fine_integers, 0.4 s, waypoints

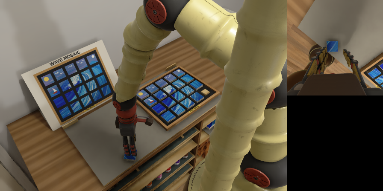R 416 232 79, 0 -1 -100, 90 -43 1, 59. Base. Camera -160 341 940, 68 -20 -70, -33 -94 -5
41643,23227,7889,26492,16686,-76,5920,0,0,0

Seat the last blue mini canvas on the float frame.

41025,24536,6813,26879,16282,-101,5920,4,-11,2
